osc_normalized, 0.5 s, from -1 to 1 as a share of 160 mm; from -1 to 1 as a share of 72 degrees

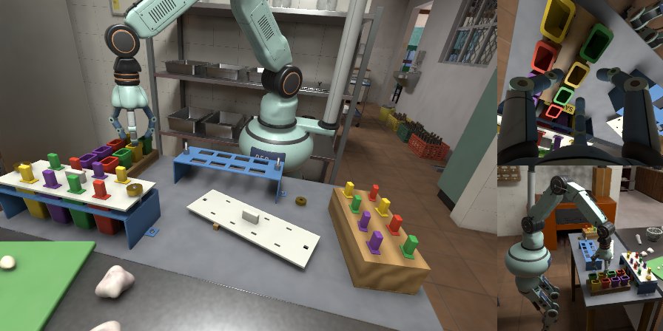R 408 -329 110, 0 0 -100, -16 99 0, 58, tips 0 -37 147, 32 18 147, -32 18 146. Base. Camera 947 177 383, -86 -24 -45, -31 95 8

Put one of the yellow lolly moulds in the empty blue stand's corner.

[-0.010, 0.008, -0.111, 0.007, 0.001, 0.000, 0.31, 0.000, 0.032, 0.000, -0.023, -0.011, 0.001, 0.025, -0.013, 0.000, 0.000, 0.000, 0.000]
